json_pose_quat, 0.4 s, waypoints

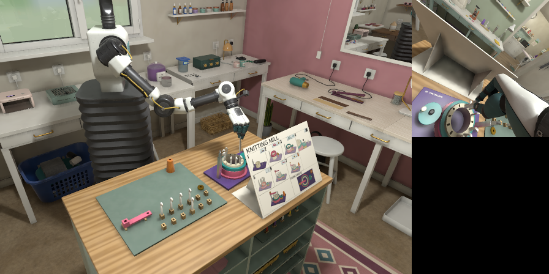R 571 -411 1013, 2 -6 -100, 39 -92 6, 0, tips 15 36 125, 17 51 125, 7 45 63, -10 43 56, -22 42 51. Base. Camera 224 -1509 1672, 14 85 -51, 99 -15 2
{"arm": {"position": [0.571, -0.411, 1.013], "rotation": [0.031, 0.980, 0.199, 0.005], "gripper": 0.000, "thumb": [0.015, 0.036, 0.125], "index": [0.017, 0.051, 0.125], "middle": [0.007, 0.045, 0.063], "ring": [-0.010, 0.043, 0.056], "little": [-0.022, 0.042, 0.051]}, "base": [0.000, 0.000, 0.000]}

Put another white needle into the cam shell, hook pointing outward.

{"arm": {"position": [0.583, -0.383, 0.976], "rotation": [0.035, 0.968, 0.247, 0.009], "thumb": [0.017, 0.047, 0.122], "index": [0.018, 0.048, 0.123], "ring": [-0.010, 0.043, 0.055], "little": [-0.021, 0.041, 0.052]}}
